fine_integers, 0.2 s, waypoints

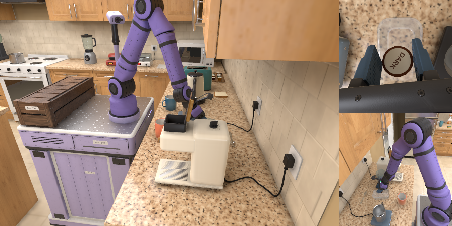R 704 -219 127, 55 24 -80, 39 -92 0, 46. Camera 664 -1181 619, -12 89 -43, 99 14 0
70444,-21877,12721,-28095,-5780,-9271,4647

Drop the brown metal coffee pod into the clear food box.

70454,-21898,12232,-28162,-5728,-9253,4168
